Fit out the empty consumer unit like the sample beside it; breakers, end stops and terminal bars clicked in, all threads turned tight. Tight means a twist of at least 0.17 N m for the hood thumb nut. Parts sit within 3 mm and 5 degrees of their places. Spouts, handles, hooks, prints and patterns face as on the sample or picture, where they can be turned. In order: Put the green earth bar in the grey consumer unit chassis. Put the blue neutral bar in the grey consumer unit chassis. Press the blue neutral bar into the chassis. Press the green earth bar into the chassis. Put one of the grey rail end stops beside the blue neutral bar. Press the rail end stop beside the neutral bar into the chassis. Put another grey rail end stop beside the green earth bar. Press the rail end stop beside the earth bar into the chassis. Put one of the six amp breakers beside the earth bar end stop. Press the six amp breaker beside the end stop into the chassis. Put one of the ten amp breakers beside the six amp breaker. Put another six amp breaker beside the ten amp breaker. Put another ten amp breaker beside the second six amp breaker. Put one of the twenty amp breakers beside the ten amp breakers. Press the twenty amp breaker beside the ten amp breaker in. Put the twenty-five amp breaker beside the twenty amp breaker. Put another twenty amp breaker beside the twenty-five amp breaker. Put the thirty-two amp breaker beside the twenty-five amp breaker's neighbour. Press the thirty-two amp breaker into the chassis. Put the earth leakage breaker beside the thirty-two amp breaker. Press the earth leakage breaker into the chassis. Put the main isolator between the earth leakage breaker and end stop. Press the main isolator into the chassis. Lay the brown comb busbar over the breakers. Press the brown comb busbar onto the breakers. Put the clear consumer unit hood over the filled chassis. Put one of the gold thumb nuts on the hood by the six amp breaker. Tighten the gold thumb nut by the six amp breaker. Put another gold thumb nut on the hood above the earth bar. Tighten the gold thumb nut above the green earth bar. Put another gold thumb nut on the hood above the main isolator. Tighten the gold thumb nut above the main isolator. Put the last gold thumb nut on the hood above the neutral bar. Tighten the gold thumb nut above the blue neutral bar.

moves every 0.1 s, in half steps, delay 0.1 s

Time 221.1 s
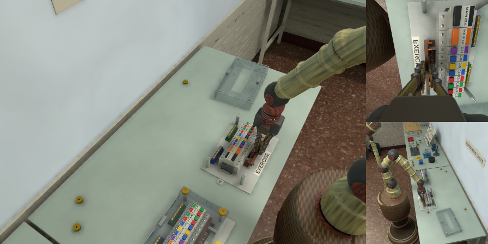C548 R577731429500600500415500553009e613577380

hold
hold
hold
hold
R502484499
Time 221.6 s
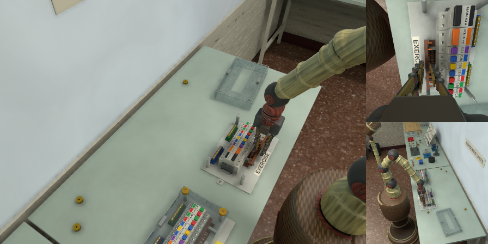C548 R577731428500600500415500553019e613577380

R503474498501500502481
R513476490504500507500
R525490483509500511500
R531504482511500515500
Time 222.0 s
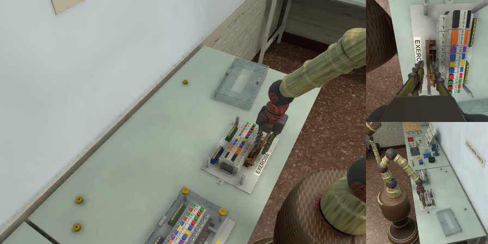C548 R578727427497600502415496553017e617575376

R528516481509500516500
R517522490505500509500
R507524496
R500514500
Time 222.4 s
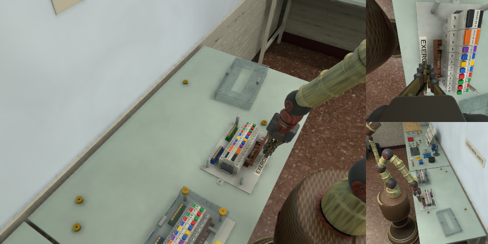C548 R583731424488599507416486553000e622575371

R502504499500500500500
hold
hold
hold
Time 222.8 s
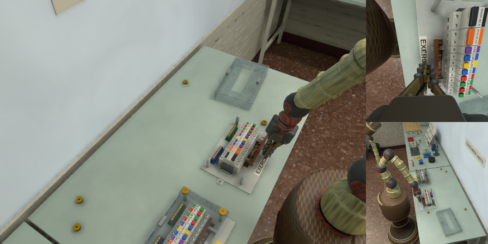C548 R583733424488599507416486553000e621576373

hold
R492498507
R482498513
R477498516
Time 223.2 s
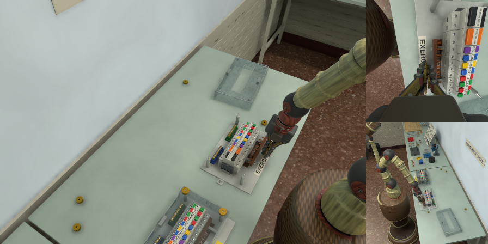C548 R582733425488599507416486553000e620576373

R474496515
R479498512
R483498510
R490502506
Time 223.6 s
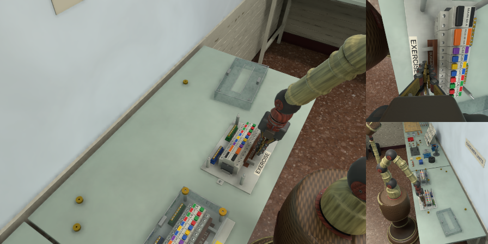C548 R576733429489599507416486553000e617577377

R493502504
R497502502
hold
R503500498
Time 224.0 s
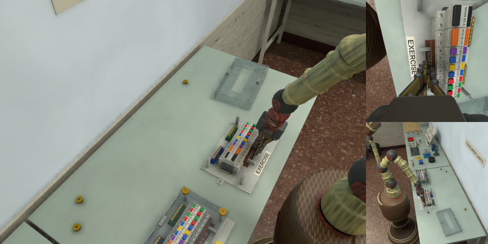C548 R575734429489599507416487553000e616578378

R507500496
R507498496
hold
hold
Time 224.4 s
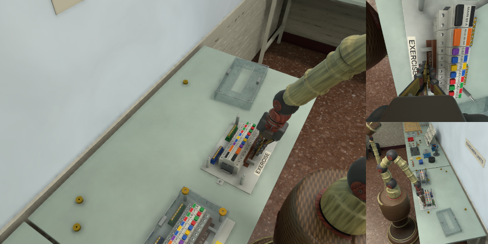C548 R576734429488599507416486553000e616578378

hold
R505480497
R509456495
R509424495
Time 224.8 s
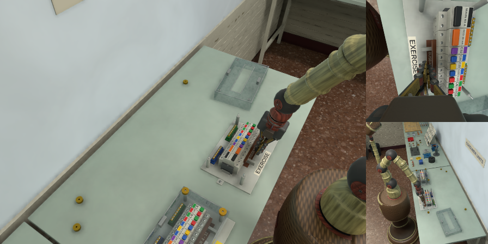C548 R576732429488599508416486553000e617577377

R504402502500500500529
R496408533499498498500
R490432566
R481464603498498497500
